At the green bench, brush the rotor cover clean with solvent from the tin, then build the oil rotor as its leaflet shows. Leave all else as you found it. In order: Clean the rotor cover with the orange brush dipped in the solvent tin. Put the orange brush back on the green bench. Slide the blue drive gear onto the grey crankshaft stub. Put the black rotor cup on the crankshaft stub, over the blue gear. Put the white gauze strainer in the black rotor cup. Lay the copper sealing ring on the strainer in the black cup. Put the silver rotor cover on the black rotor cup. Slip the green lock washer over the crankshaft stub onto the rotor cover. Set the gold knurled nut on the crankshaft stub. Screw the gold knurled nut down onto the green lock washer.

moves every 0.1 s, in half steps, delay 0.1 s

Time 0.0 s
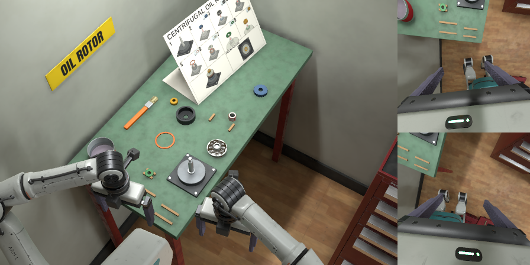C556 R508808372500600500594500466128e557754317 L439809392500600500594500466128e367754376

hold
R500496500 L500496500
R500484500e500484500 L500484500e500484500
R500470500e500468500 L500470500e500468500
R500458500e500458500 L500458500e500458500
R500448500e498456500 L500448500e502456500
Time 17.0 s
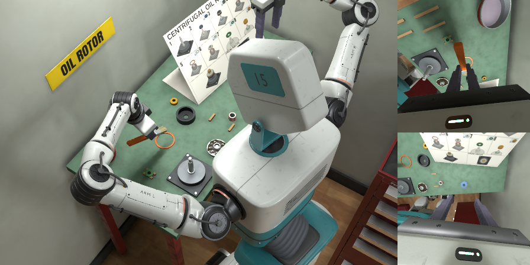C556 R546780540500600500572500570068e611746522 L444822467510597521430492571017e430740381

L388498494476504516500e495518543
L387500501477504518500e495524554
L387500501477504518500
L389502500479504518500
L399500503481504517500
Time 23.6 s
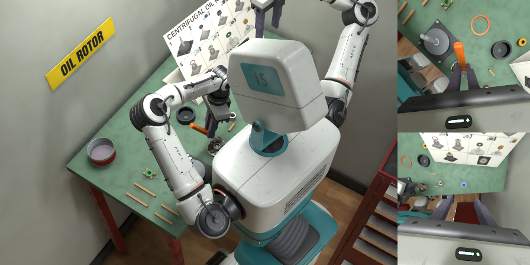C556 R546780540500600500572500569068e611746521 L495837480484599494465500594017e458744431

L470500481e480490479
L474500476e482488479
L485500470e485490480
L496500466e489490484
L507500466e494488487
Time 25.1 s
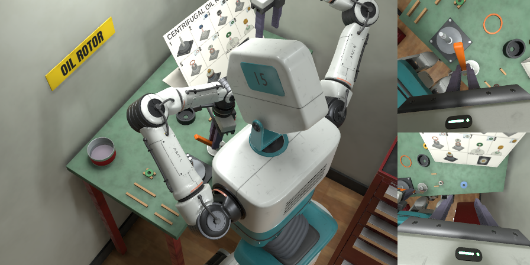C556 R546780540500600500572500569068e611746522 L501837470484599494465500594017e461740430

L496500535
L488500535
L483500531
L476500524
L468502515
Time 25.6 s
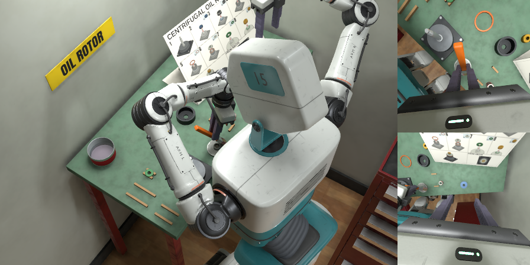C556 R546780540500600500572500569068e611746522 L499837478484599494465501594017e461743433

L464502504
L464500494
L467500487
L470500481
L479500473e487488480
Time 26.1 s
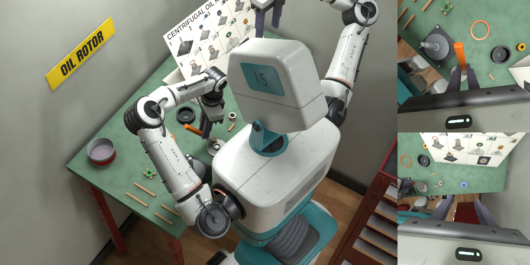C556 R546780540500600500572500569068e611746522 L491837478485599494465500594017e455743428

L490502467e493484481
L500502465e495486485
L509500466e496490488
L517500467
L522500472
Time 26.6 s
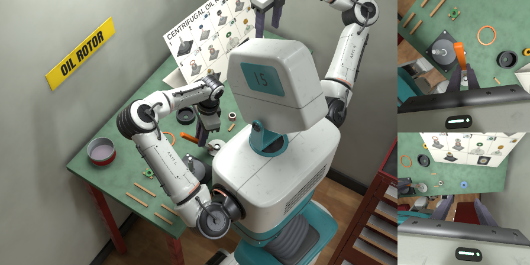C556 R546780540500600500572500569068e611746522 L490837469484599494465500594017e453739424

L527500481
L533500492
L535500504
L535500512
L530500519
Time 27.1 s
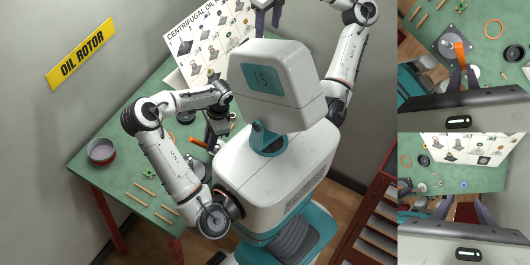C556 R546780540500600500572500569068e611746522 L498837467484598494465500594017e458739427

L524500524
L513500530
L502502534
L492502536
L487498533
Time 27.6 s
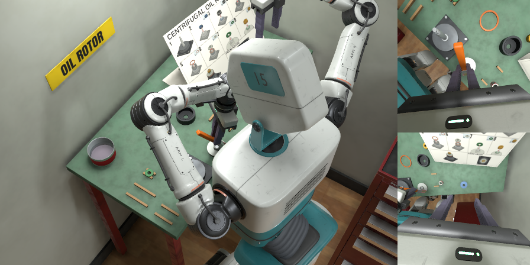C556 R546780540500600500572500569068e611746521 L502837474484599494465501594017e462742432

L484488525
L483480517
L484478511
L487480506
L495488505
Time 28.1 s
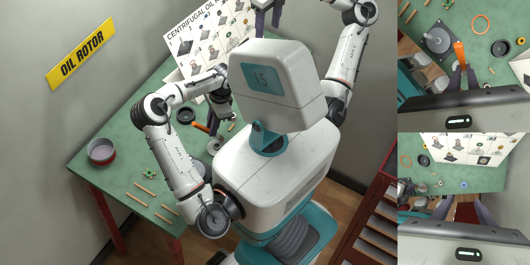C556 R546780540500600500572500569068e611746522 L497833480484599494465500594017e460742431

hold
L500500500
L500500498
L500498498
L498490500
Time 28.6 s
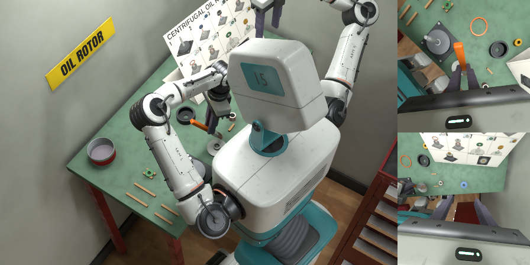C556 R546780540500600500572500569068e611746522 L497832480484599494465500594017e460742431

L494482503502500500500
L493482507509494490500e482488479
L494488511515488481500
L492494513521486478500
L492498513522486476500
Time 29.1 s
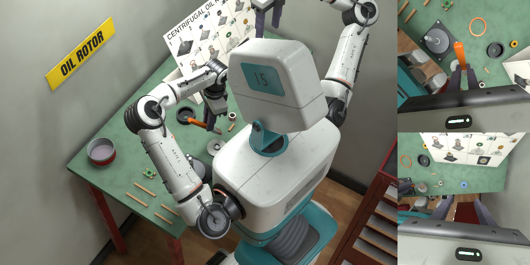C556 R546780540500600500572500569068e611746522 L496829482493600501460496592017e453740424

L492498513522484476500
L492498513522484476500
L492500513520486476500
L490500514520486476500
L490498516523484478500
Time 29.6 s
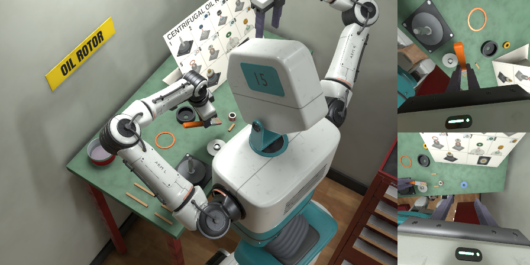C556 R546780540500600500572500569068e611746521 L493828486514596522446488583017e439744412

L490498516523484478500
L490498514522484476500e465516451
L490498514522486476500e476506453
L490498514520486476500e495478460
L490496514520486476500e513456467
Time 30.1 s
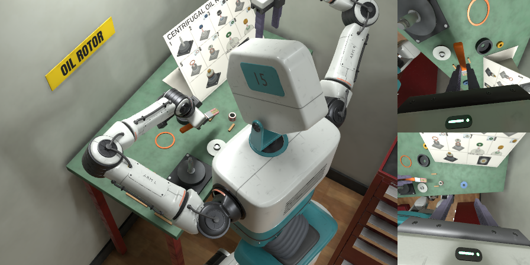C556 R546780540500600500572500569068e611746521 L491828490529585545431486571017e432746399

L490494514523484478500e520452476
L484496515521486478500e515468483
L465502522514490486500e486516486
L443510534e455564485
L426522541e449588488
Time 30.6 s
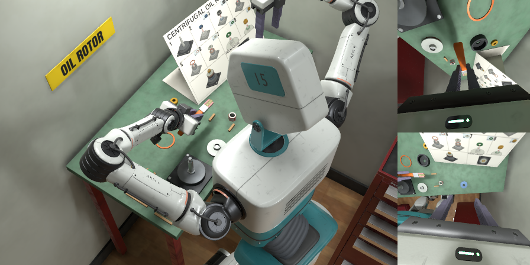C556 R546780540500600500572500569068e611746521 L484828494536570561421488560017e430746394

L414530543e459592495
L410532543
L408532546
L410532545
L410532545
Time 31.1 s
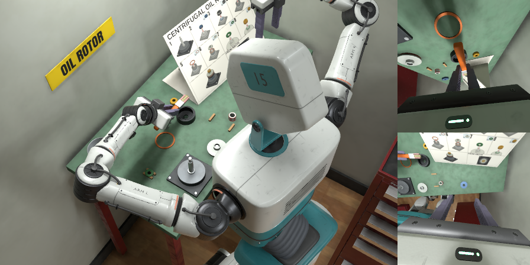C556 R546780540500600500572500569068e611746521 L461836506537570561421488561017e422769395

L411532547
L413534547
L422538541e513544542
L435544533
L461544519
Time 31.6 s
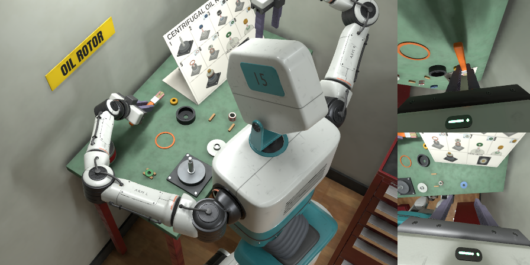C556 R546780540500600500572500569068e611746521 L439846518537570561422488561017e425784405

L485542507
L496530501
L500518500
L500508500
hold
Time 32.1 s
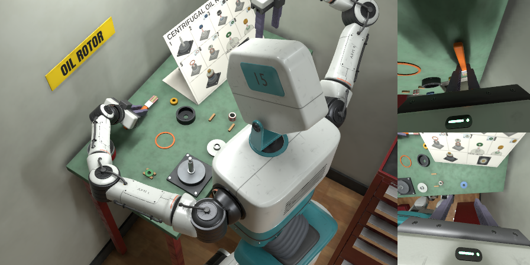C556 R546780540500600500572500569068e611746522 L435854520536570562421488560017e426789407

hold
hold
R500510500 L500498500500500500511
R500524500
R500548500500502500500 L500490500
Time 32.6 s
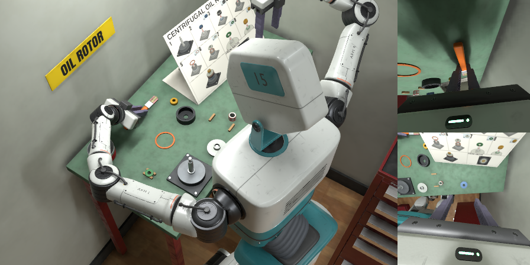C556 R546781540500600500572500569068e612747522 L435854520536570562421487560017e426789407

R500568500 L500478498500500500540
R500586500500502500500 L498458488498500500540
R500600500500502500500e523538504 L495446472494500503540
R500606500500502500500e523536502 L488452439485500509533e483434460
R500604500500504502500 L483464410478500512500e485424448
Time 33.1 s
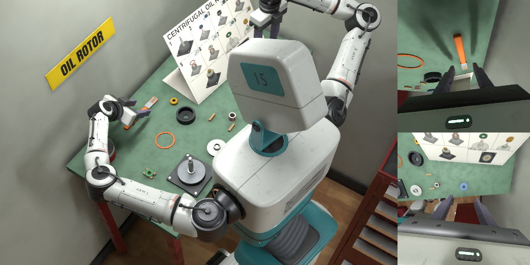C556 R546803540501600500573499568068e617757524 L434845515535573559421488561057e423779401

R500604500 L481468398474498513500
R500606500500502500500 L480472394472498513500
R500606500500502500500 L480472392472498515500
R500604500 L480472392474498514500
R500592500500502502500 L480470392474500513500e505452446
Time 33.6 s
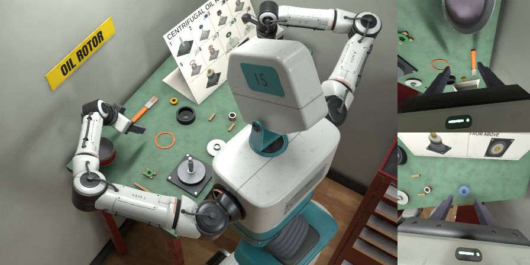C556 R546832540500600500575500566068e620767525 L429836487523588541421492561086e421762384

R500576500 L480470392472500513500
R500552500500502500500 L480470392472498515500
R500530500 L480470392472498515500
R500512500 L478468392472500513500
R500504500 L478470394472500513500e513474459
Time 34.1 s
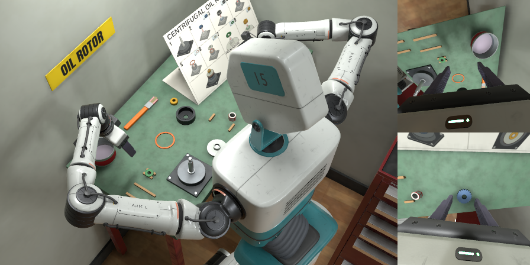C556 R546848540500600500576500565068e619770526 L424828458510598519421496561086e424753370

L482472406474498513500e514476463
R500500500 L487476421479498510500e511484470
L491484445485500507500
L492490467488500504500
L495496485
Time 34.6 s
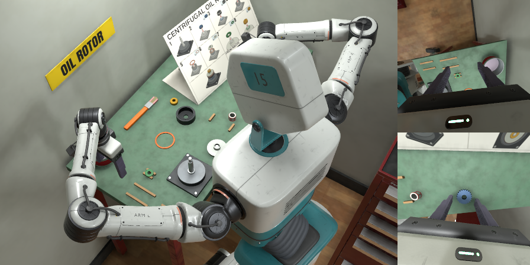C556 R546848540500600500576500565068e619770526 L420822438501600502421499561086e426750362

hold
L500500500
hold
hold
R500508502
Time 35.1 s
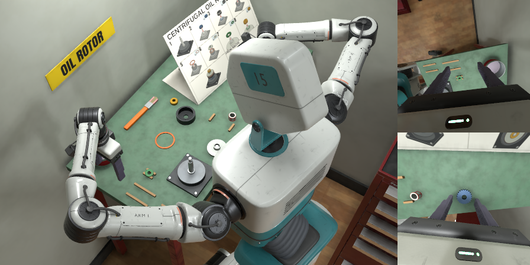C556 R546848540500600500576500565068e619770526 L420821436501600500421501561086e426749362

R500518502e500514502
R500530502e502518502
R500536502e500514502
R500530502e500508502
R500520500
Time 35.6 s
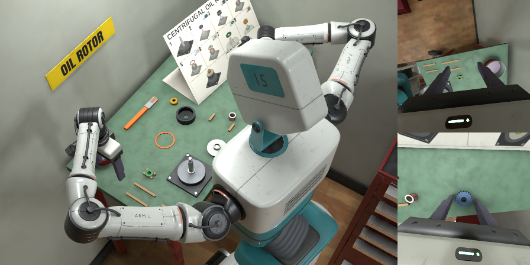C556 R546855540500600500576500565068e619773527 L420821437501600500421501561086e427750362

hold
hold
R498500500500500500460
R500500500500500500460
R500500500500500500460
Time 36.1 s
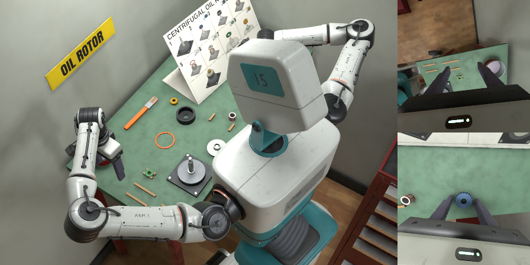C556 R546857540500600500576500565068e618774527 L420821437501600500421501561086e427750362

hold
hold
R500500500500500500460
R500500500500500500490
R500500500500500500490
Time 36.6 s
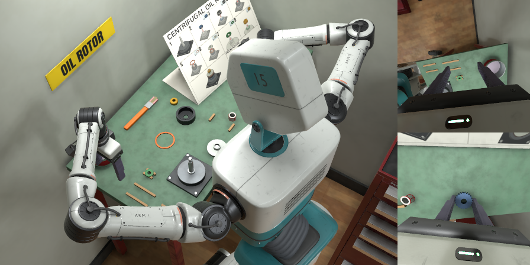C556 R546857540500600500576500565052e618774527 L420821437501600500421501561086e427750362

R500500500500500500490
hold
hold
hold
hold
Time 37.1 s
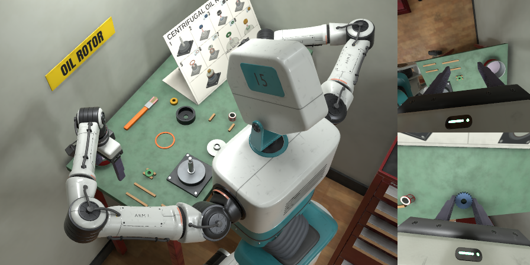C556 R546857540500600500576500565052e618774527 L420821437501600500421501561086e427750362

R500490500
R498478498
R490460488
R481450473
R463456449
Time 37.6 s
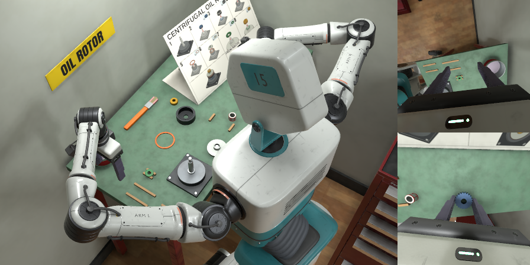C556 R545851538500600500576500565052e618772527 L420821437501600500421501561086e427750362

R447468428
R442474418
R441476417e436464517
R439476417e427460514
R440474419e425462511
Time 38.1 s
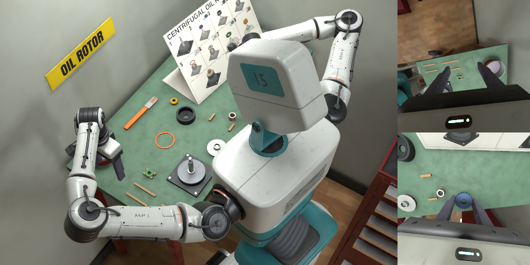C556 R531842519501600500576499565052e601763531 L420821437500600500421501561086e426749362

R440474419e420464505
R440476419e413464498
R439476417e410464493
R439474417e408466485
R440474419e409468479
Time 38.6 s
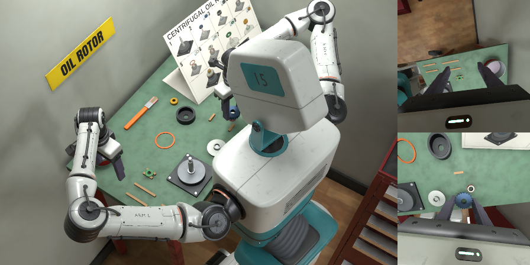C556 R514836496501600500576499565052e576753530 L419821437500600500421501561086e426749362

R442474418e410472472
R442474418e413472466
R440476419e414474458
R439476417e417478453
R441476417e422482448
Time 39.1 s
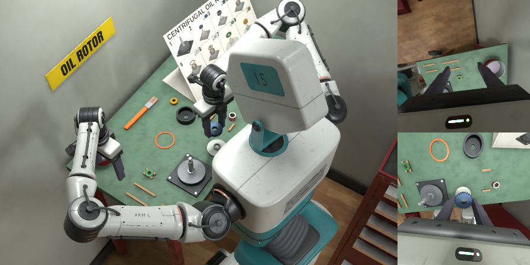C556 R498829474501600500576499565052e551746519 L420821437500600500421501561086e426749362

R442474418e428484443
R442476422e432488442
R448482432e442494447
R458492444e454498455
R476506465
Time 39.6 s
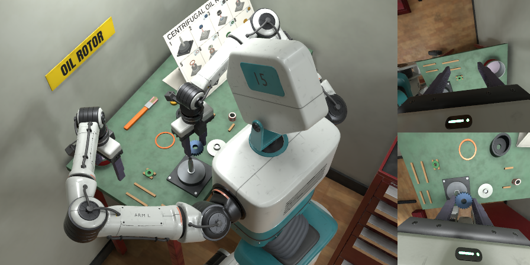C556 R483824453501600500576499565052e534743504 L419821436500600500421501561086e426749362

R492514487
R500512500
R500504502
hold
hold
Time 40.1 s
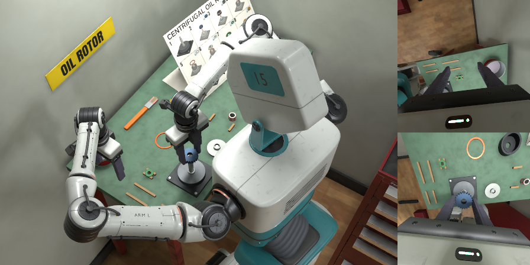C556 R481826450500600500576500565052e532744503 L420821437501600500421501561086e426749362

hold
R500506500
R498516500
R498524502
R500528502
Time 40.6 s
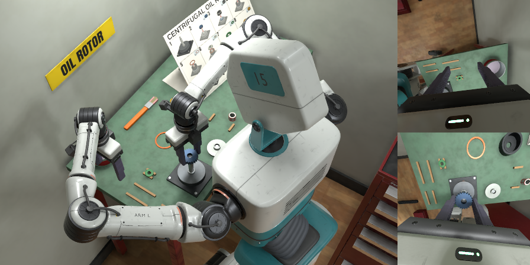C556 R481828450500600500576500565052e531745504 L420821437501600500421501561086e426749362

R502530500
R500534500
R500544500
R500552500
R500550500
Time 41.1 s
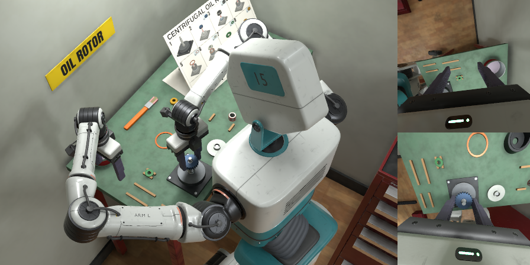C556 R481839450500600500576500565051e528751504 L420821437501600500421501561086e426749362

R500544500e489514496
R500530500
R500516500
R500506500
R500502500
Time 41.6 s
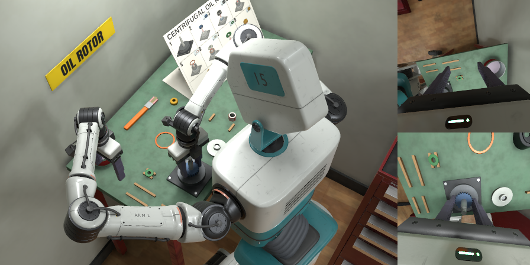C556 R481848450500600500576500565051e526753504 L420821437501600500421501561086e426749362

hold
hold
hold
R500500500
hold
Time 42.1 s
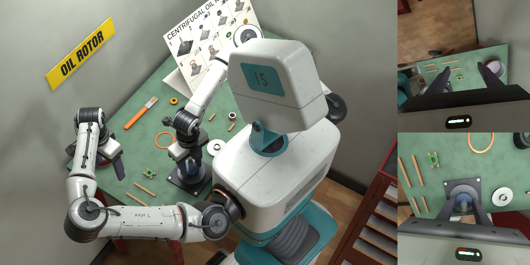C556 R481848450500600500576500565051e526753504 L420821437501600500421501561086e426749362

hold
hold
hold
hold
hold
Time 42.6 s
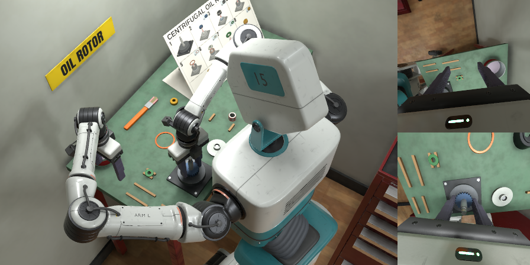C556 R481848450500600500576500565051e526753504 L420821437501600500421501561086e426749362

hold
R500500500500500500512
hold
hold
hold
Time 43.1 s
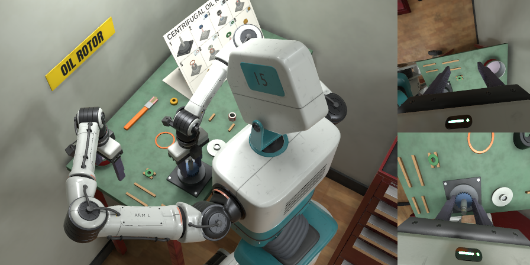C556 R481848450500600500576500565062e526753504 L420821437501600500421501561086e426749362

R500498500
R500492500
R500480500
R500458500
R500438502500500500522
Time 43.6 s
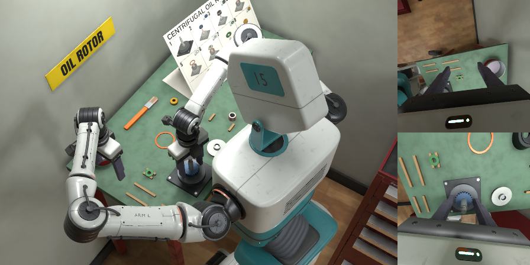C556 R481844450500600500576500565063e528751504 L419821437501600500421501561086e426749362

R500422510
R496420527
R494446560
R492480586e541500540
R492506599
